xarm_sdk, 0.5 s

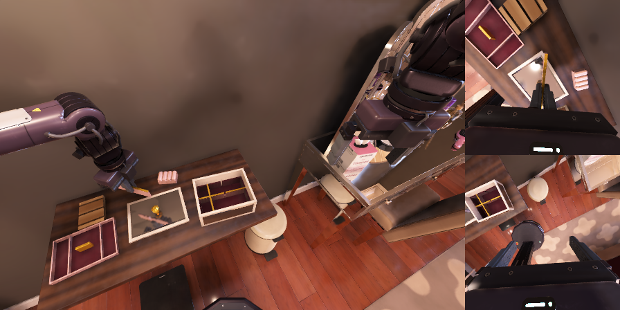R 402 -241 1252, 3 -2 -100, 1 -100 2, 110. L 479 338 1011, 0 1 -100, 96 -27 0, 4. Base. Head 0 47. Camera 157 24 1533, 66 -1 -75, 0 -100 2
right.set_servo_cartesian([402.4, -241.0, 1251.8, 179.0, -1.4, 0.9])
right.set_gripper_position(850)
left.set_servo_cartesian([478.6, 337.9, 1010.7, 179.9, -0.5, 74.5])
left.set_gripper_position(30)
base.move(0.0, 0.0, 0.0)
head.move(0.0, 47.4)

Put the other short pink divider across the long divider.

right.set_servo_cartesian([402.9, -241.4, 1251.3, 179.0, -1.5, 0.8])
left.set_servo_cartesian([494.6, 191.2, 1009.8, 180.0, 0.0, 53.2])
left.set_gripper_position(0)
base.move(0.0, 0.1, 0.0)
